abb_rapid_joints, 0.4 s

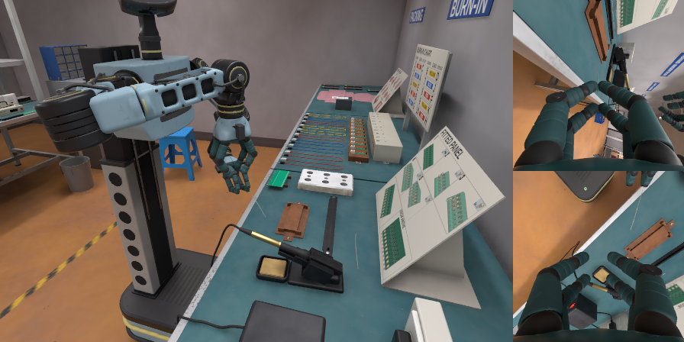R joints 96 64 -84 119 98 -98 9, 409 -238 214, 0 0 -100, 68 73 0, 24, tips 19 -20 131, 19 20 131, -19 20 131, -19 -20 131. L joints 29 38 -87 125 -33 -44 -108, 365 -67 57, 66 -67 -33, 23 -23 94, 0, tips 19 7 131, 19 -8 131, -19 -7 131, -19 8 131. Torso joints 680. Base. Camera 653 -839 523, -26 86 -44, 96 29 -1
T_ROB_R: MoveAbsJ [95.6,64.1,-83.7,119.2,97.6,-98.4,8.9], vmax, fine, tool0;
T_ROB_R: g_MoveTo 23.9;
T_ROB_R: Set_thumb [18.6,-20.3,131.4];
T_ROB_R: Set_index [18.6,19.8,130.9];
T_ROB_R: Set_middle [-18.6,19.6,130.9];
T_ROB_R: Set_ring [-18.6,-20.2,130.9];
T_ROB_L: MoveAbsJ [29.0,38.2,-87.4,124.8,-33.3,-43.7,-108.1], vmax, fine, tool0;
T_ROB_L: g_MoveTo 0.0;
T_ROB_L: Set_thumb [18.6,6.5,130.8];
T_ROB_L: Set_index [18.6,-8.5,130.9];
T_ROB_L: Set_middle [-18.6,-7.4,130.6];
T_ROB_L: Set_ring [-18.6,7.6,130.6];
Set_torso [680.2];
Set_base [0.0,0.0,0.0];

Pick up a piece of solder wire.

T_ROB_R: MoveAbsJ [95.6,64.1,-83.7,119.3,97.6,-98.5,9.0], vmax, fine, tool0;
T_ROB_R: g_MoveTo 24.2;
T_ROB_R: Set_thumb [18.5,-20.5,131.4];
T_ROB_R: Set_index [18.6,20.0,131.5];
T_ROB_R: Set_middle [-18.6,19.7,130.9];
T_ROB_R: Set_ring [-18.6,-20.3,130.8];
T_ROB_L: MoveAbsJ [38.7,35.9,-87.9,130.2,-11.1,-54.3,-119.0], vmax, fine, tool0;
T_ROB_L: Set_thumb [18.6,5.5,130.4];
T_ROB_L: Set_index [18.6,-6.9,130.3];
T_ROB_L: Set_middle [-18.6,-6.7,130.3];
T_ROB_L: Set_ring [-18.6,6.9,130.3];
Set_base [0.2,0.1,0.0];
